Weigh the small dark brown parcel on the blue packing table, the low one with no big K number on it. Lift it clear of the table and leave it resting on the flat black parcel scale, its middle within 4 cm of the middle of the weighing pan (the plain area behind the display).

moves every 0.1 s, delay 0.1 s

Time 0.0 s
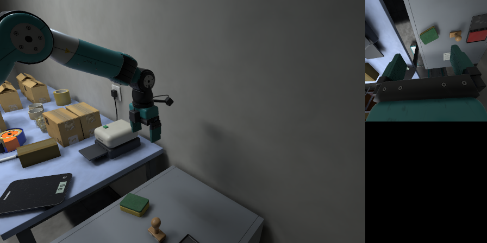C526 R469595416500600500574500433094e422511364

hold
R492501502
R481502506
R467502510500501500500
R457503514
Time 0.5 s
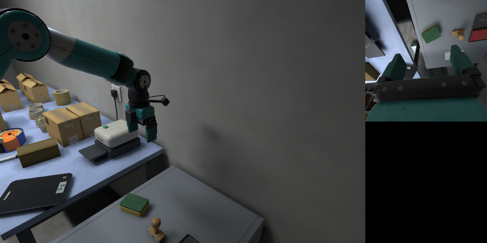C526 R464596418500600500574500433094e420510364

R450503515500501500500
R447504516500501500500
R447504516500502500500
R447505517
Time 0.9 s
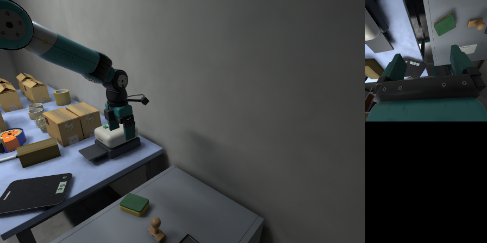C526 R443597423500600500573500431094e410505367

R447505516
R448505516500501500500
R447505516
R447505517500502501500
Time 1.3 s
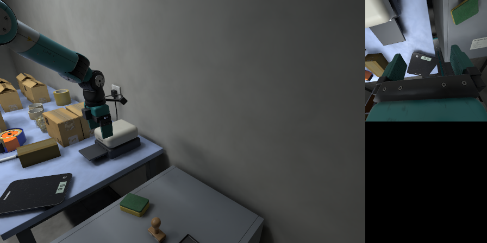C526 R421599430501600500571499430094e399503371

R447507516
R447508516
R448508516500501500500
R449508516
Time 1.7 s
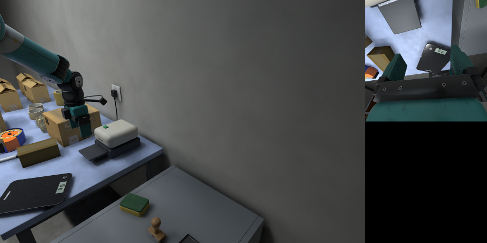C526 R399602436500600500570500429094e388504376

R447510516500501500500
R448511516501502500500
R448512517
R449512516
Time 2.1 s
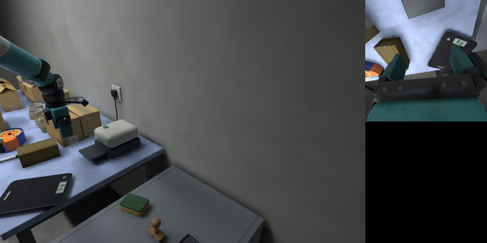C526 R378606443501600500568500427094e377508380

R449514516500501501500
R449515515
R451516515500501500500
R451517515500501500500
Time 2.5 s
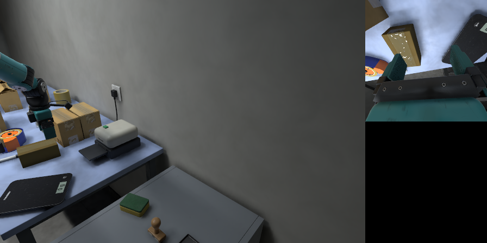C526 R357612449500600500567500426094e366516385

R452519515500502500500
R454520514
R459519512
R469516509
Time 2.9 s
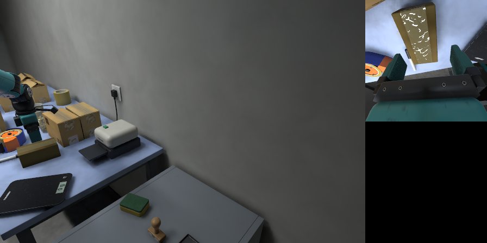C526 R337620455501600499566499425094e354528390

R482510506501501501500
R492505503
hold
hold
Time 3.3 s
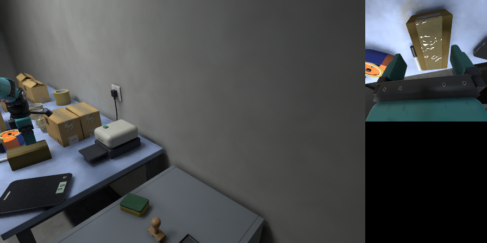C526 R330623457500600500565500424094e350536391

hold
R500500499
R494501491
R488502483500501500500
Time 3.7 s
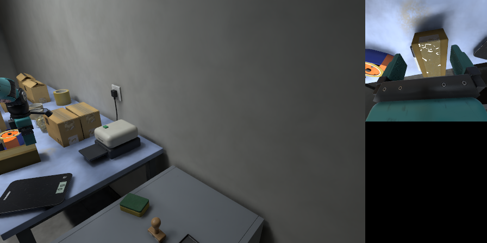C526 R330624456500600500565500424094e350536391

R485503480
R487504483500501500500
R492503490
R497501496
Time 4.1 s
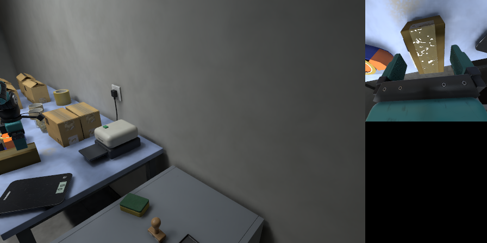C526 R325625449500600500564501423094e346531388

R500500499
hold
R499500500
R495505497
R491510493
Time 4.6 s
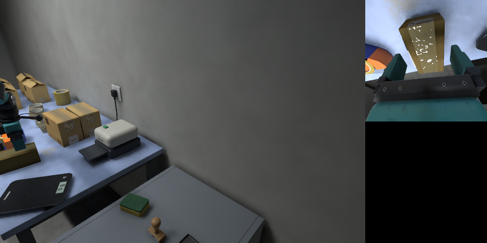C526 R324625449500600500564501423094e346530388

R490515492
R492518493500501500500
R494523495
R497525497
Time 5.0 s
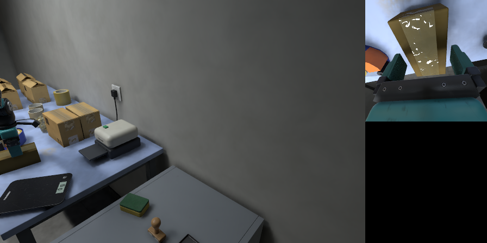C526 R320632445500600500563500423094e343533388

R499524499
R500517500
R500509501
hold
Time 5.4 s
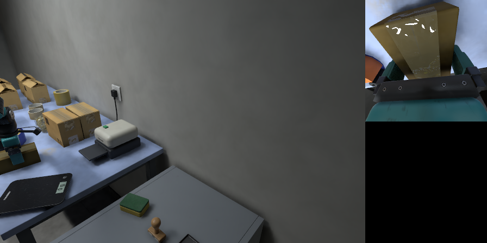C526 R320640445500600500563500423094e342539390

hold
R500500500500500500460
R500500500500500500460
R500500499500500500460
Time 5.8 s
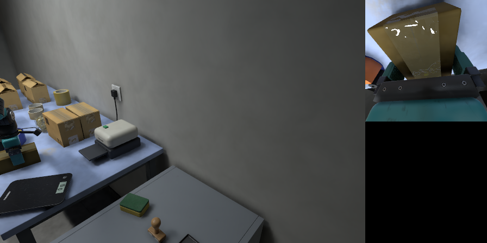C526 R320641445500600500563500423085e342540390

R500500499500500500490
R500498500500500500490
R500491500500500500490
R500483500
R500473500
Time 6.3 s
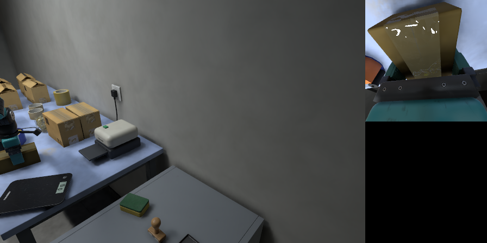C526 R320640445500600500563500423085e342539389

R500468500
R500470501
R500478500
R500488500
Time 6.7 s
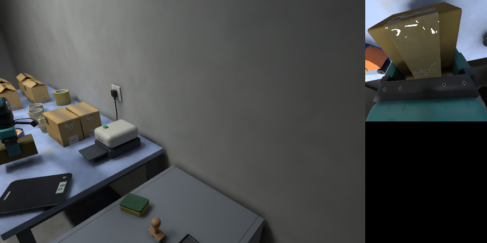C526 R320629445500600500563500423085e343531387

hold
hold
hold
R508499491
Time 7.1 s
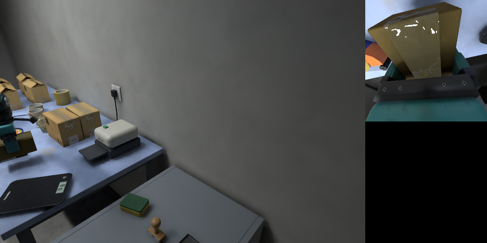C526 R320626445500600500563500423085e343529387

R517499481
R527499470
R532499464
R535499460
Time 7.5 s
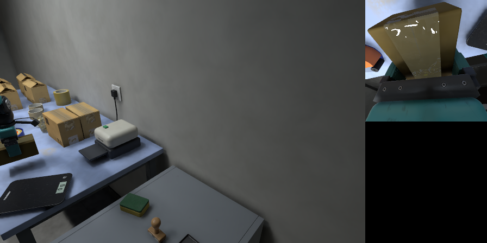C526 R328626436500600500563501423085e346523385

R536499460
R536499459
R537499459
R536499459
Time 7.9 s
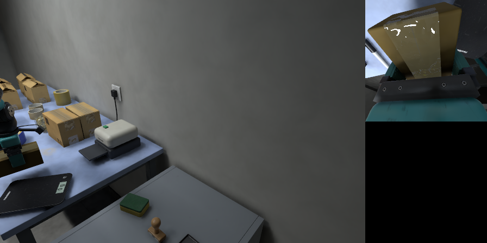C526 R343626420499600501563501423085e353511380

R536500459
R535505461
R532511465
R523519475
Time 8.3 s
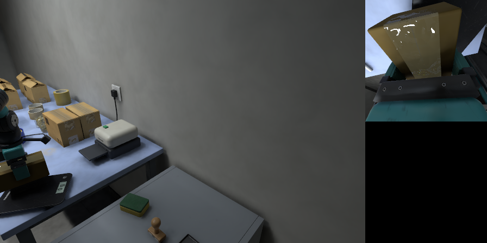C526 R358627404499600501563501423085e362504376

R514523484
R506520493
R502512497
R500505499
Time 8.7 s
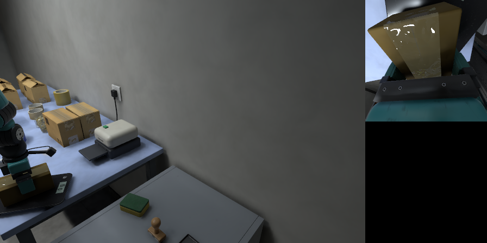C526 R363636398500600500563500423085e365509381

hold
hold
R500500501
R500501501500500500510
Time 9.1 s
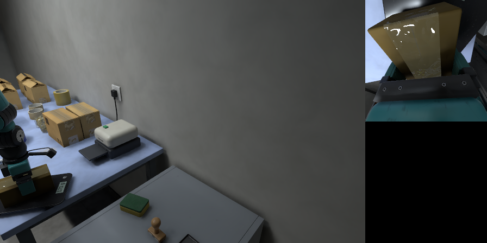C526 R363636398500600500563500423085e365510381

hold
R500501500
hold
R500498500
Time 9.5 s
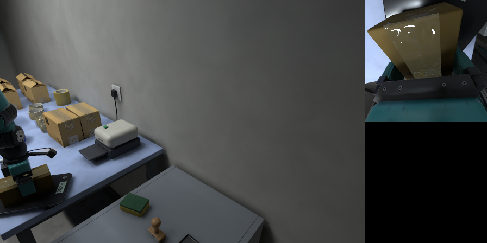C526 R363637398500600500563500423094e365510382

R500489500
R500478500
R500467500
R500461500
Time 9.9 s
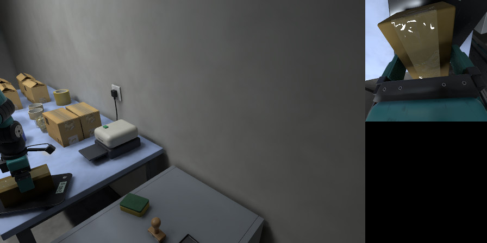C526 R363631398500600500563500423094e365506379

R500457500
R500459500
R500467499
R500477500
